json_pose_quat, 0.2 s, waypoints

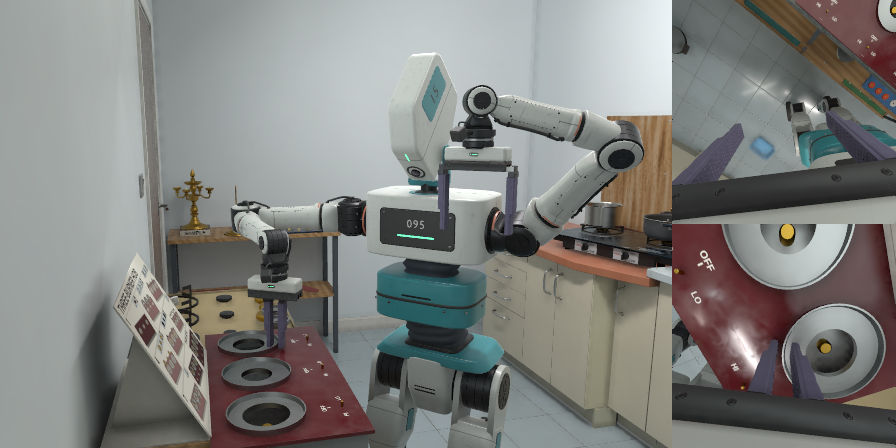R 362 -281 85, 0 0 -100, 27 -96 1, 20. L 286 200 415, 0 1 -100, 0 -100 -1, 128. Base. Camera 1472 601 638, -83 -53 -18, -53 85 -1
{"right": {"position": [0.362, -0.281, 0.085], "rotation": [0.003, 0.991, 0.137, 0.001], "gripper": 0.020}, "left": {"position": [0.286, 0.200, 0.415], "rotation": [0.003, -1.000, -0.001, -0.002], "gripper": 0.128}, "base": [0.000, 0.000, 0.000]}

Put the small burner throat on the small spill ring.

{"right": {"position": [0.362, -0.281, 0.091], "gripper": 0.060}}
